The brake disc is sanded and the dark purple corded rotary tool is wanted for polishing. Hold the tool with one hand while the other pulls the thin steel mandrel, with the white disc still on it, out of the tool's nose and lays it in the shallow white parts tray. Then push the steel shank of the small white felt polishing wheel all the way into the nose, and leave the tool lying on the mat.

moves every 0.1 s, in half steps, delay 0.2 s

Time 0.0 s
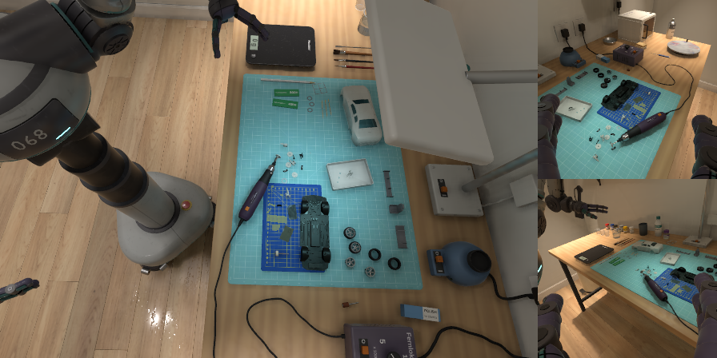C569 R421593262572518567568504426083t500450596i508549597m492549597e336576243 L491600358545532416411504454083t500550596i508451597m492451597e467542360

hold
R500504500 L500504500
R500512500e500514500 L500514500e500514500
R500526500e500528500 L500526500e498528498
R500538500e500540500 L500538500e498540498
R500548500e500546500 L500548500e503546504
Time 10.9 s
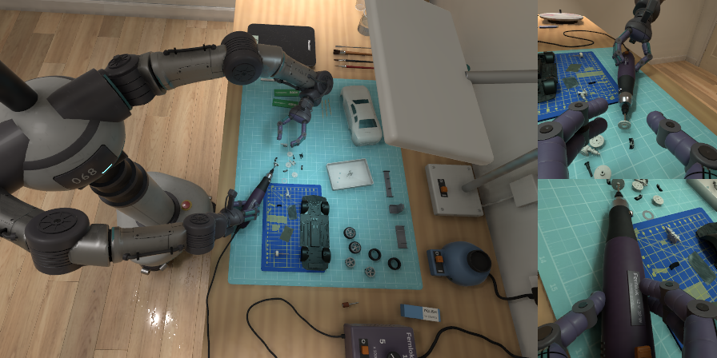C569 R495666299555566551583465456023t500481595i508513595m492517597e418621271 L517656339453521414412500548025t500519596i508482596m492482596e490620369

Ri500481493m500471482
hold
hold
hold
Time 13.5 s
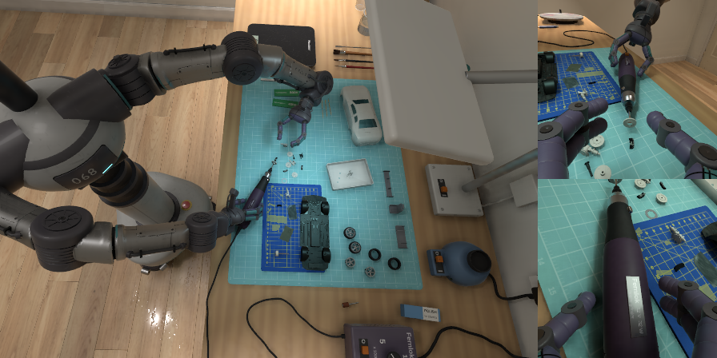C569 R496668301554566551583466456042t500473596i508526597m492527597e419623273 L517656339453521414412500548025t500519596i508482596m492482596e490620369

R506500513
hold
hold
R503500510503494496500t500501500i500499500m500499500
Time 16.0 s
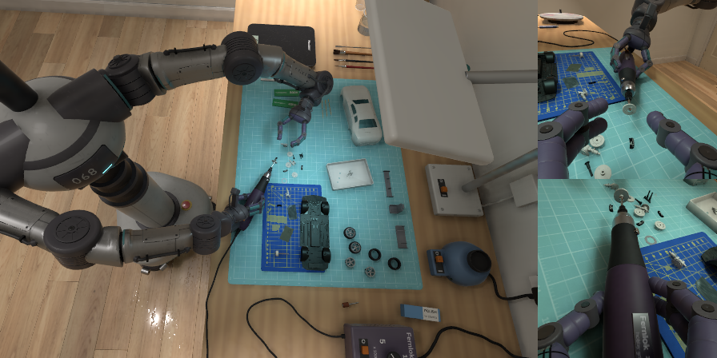C569 R497666303558550564582466453024t500482595i508518596m492518597e418632271 L517656339453521414412500548025t500519596i508482596m492482596e490620369

R497488496515500492500
R497492496511500494500
hold
hold
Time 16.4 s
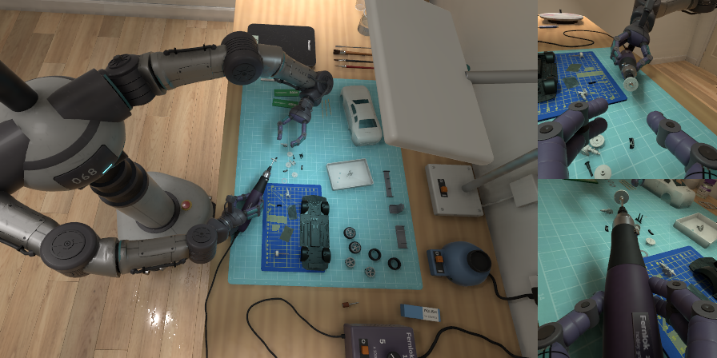C569 R497664302560539569580467449024t500482595i508518596m492518597e417635268 L517656339453521414412500548025t500519596i508482596m492482596e490620369

hold
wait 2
R498500502
hold
hold
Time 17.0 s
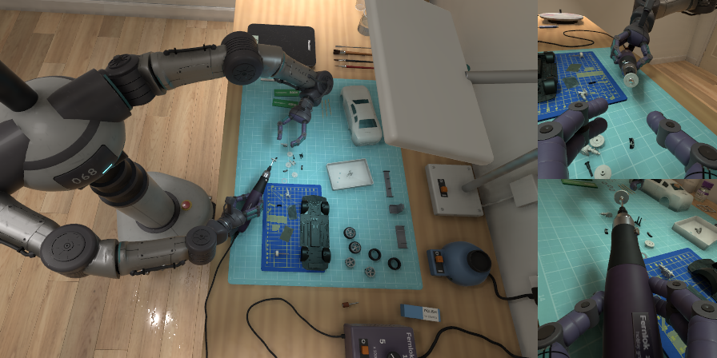C569 R497664302560539570580467449024t500482595i508518596m492518597e416635268 L517656339453521414412500548025t500519596i508482596m492482596e490620369

hold
L488500483
L476500469504498497500
L468500460506496497500
L468500458504496497500
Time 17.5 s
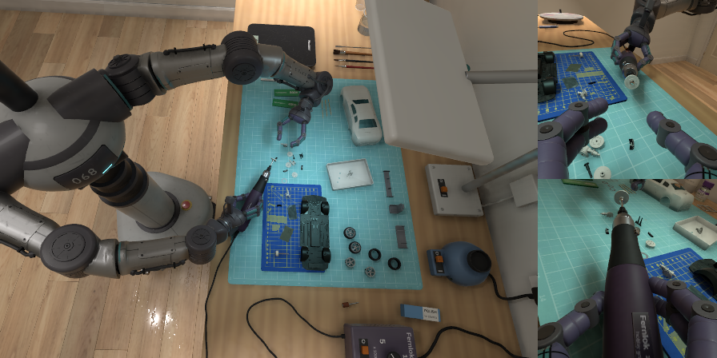C569 R497664302560539570580467449024t500482595i508518596m492518597e416635268 L516656337453521414412500548025t500519596i508482596m492482596e489616368

L475504465
L484504474502498500500
L492502487
hold
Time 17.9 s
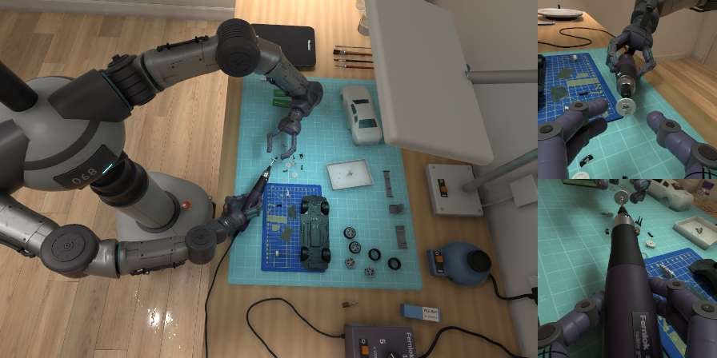C569 R497664302561539570580467449024t500482595i508518596m492518597e416635268 L510657330455524414411500546025t500519596i508482596m492482596e488610365

L500500500
hold
Lt500498499i500501500m500501500
L500500498t500494499i500504500m500504500
L499502496t500495500
Lt500496500i500504500m500504500
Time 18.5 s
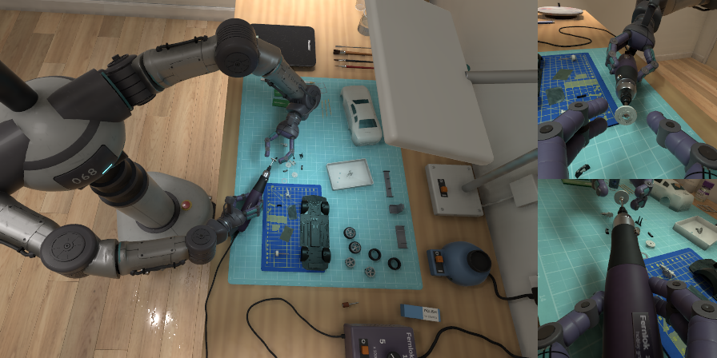C569 R497664302561539570580467449024t500482595i508518596m492518597e416635268 L510657328456525414411500546024t500518596i508482596m492482596e488609364

Rt500528484i500474488m500474488 Lt500496500i500504500m500504500
Lt500495500i500504500m500504500
Li500504500m500504500
Lt500496500i500504500m500504500
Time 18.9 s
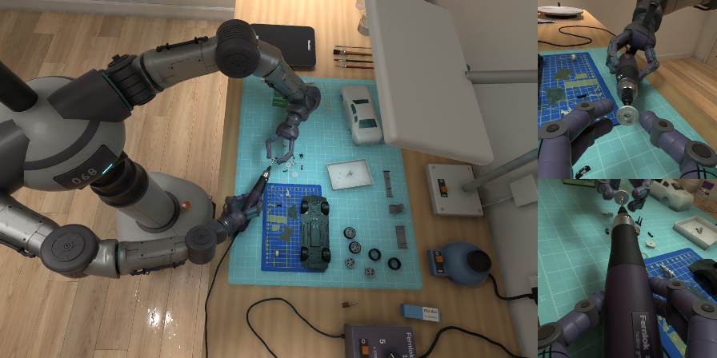C569 R497664302561539570580467449024t500482595i508518596m492518597e416635268 L510658328456525414411500546015t500513596i508486596m492486596e488609364

Lt500501500i500504500m500504500
Lt500496498i500502499m500502499
Lt500487494i500508497m500507497
Lt500480489i500512494m500512494
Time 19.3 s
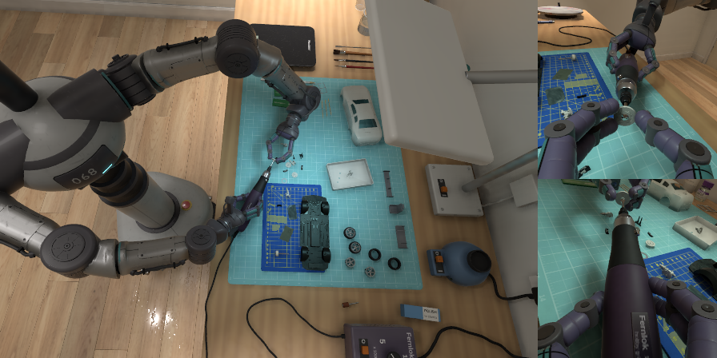C569 R497664302561539570580467449024t500482595i508518596m492518596e416635268 L510658328456525414411500546010t500512596i508490597m492490597e488609364

Lt500481489i500514494m500514494
Lt500489494i500509496m500509496
Lt500488493i500510496m500510496
Lt500487492i500510495m500511495
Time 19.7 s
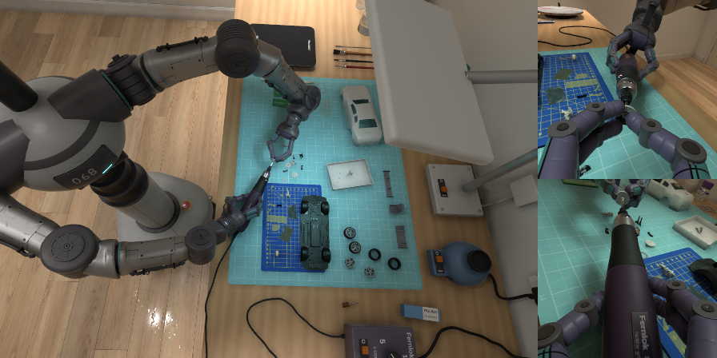C569 R496664302561539570580467449024t500482595i508518596m492518596e416635268 L510658328456525414411500546001t500505594i508493595m492493595e488609364

L500500502
L503498506
L503496510
L506496513
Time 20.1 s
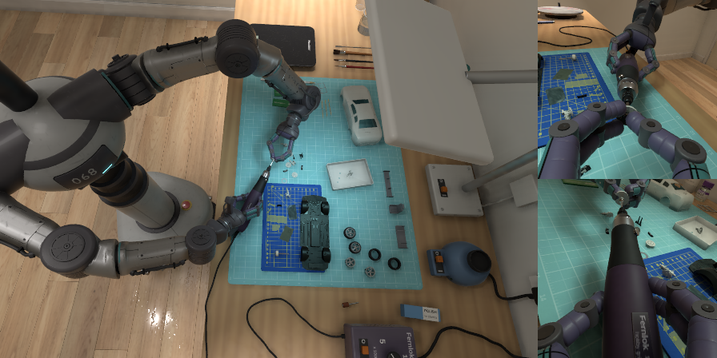C569 R496664303560539570580467449024t500482595i508518596m492518597e417635268 L510658328456525414411500546000t500505594i508494595m492493595e488609364

L506496515
L509496519
L511494523
L511492525
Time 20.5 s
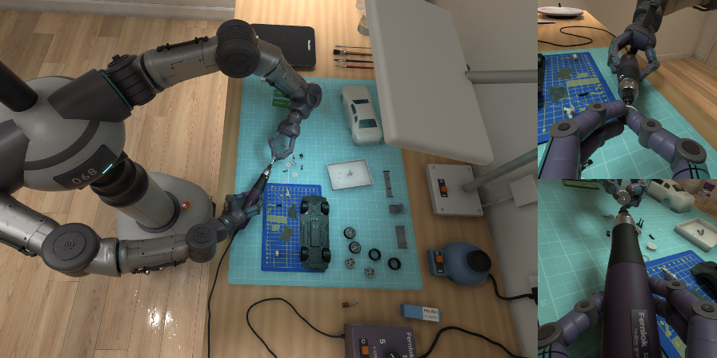C569 R497664304560538570580467449024t500482595i508518596m492518597e417635269 L511657330456524414411500546000t500505594i508494595m492493595e488610365

L509492523
L509494519
L506496513
hold
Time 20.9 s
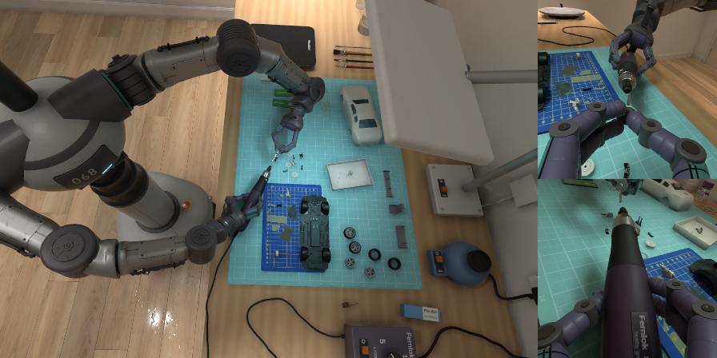C569 R497664302561539570580467449024t500482595i508518596m492518597e416635268 L513656334456525414411500546000t500505594i508494595m492493595e488611367

hold
R500500502498500500500 L509490505500494500500
L519480508502488500500
R500500502496500503500 L531484502504478499500e496492515
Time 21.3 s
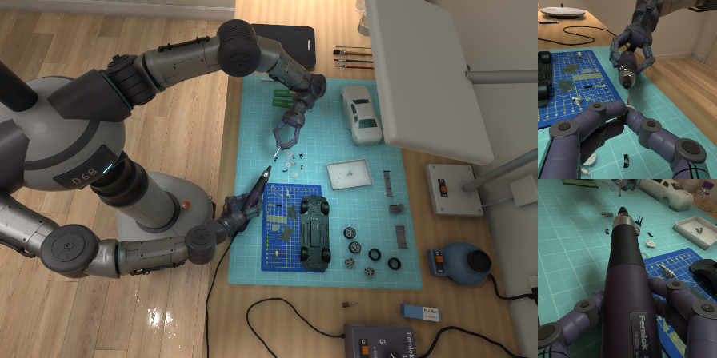C569 R497664302560539570580467449024t500482595i508518596m492518597e417635268 L514656335456525414411500545000t500505594i508494595m492493595e488611367

R500500500496500503500 L537492493504470501500
R500502502496500503500 L539496489506466501500
R500502502496500503500 L541498487506464501500
R500502502494500503500 L543500486506464501500
